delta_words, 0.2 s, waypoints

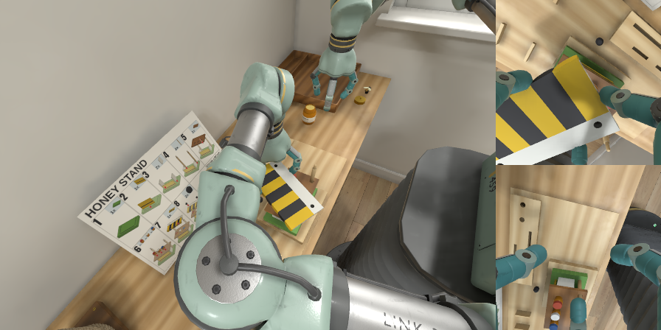R 199 445 562, 0 100 0, 65 0 -76, 69, tips 0 -42 147, 37 22 146, -37 21 147. L 8 469 321, 0 100 0, -53 0 85, 80, tips 0 31 145, 51 -27 147, -49 -27 147. Base. Camera 728, -8 80 59, 100 10 0

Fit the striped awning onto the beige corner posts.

R right 0 tipaway 0 open 1t500500500i500500500m499500500 L right 63 up 10 away 42 cw 38 close 15t500495499i481506499m519506498 B500500500
